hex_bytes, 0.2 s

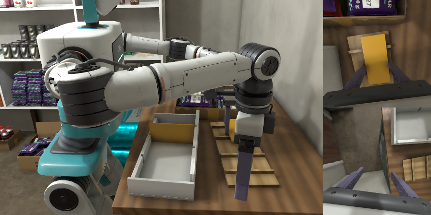R 170 392 498, 0 100 0, 36 0 93, 104. L 284 530 951, 0 100 0, 100 0 -2, 79. Base. Camera 560, -1 40 91, 100 3 0

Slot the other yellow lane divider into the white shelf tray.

8909757D273E7FA8014D87FD801673800800800716800800800
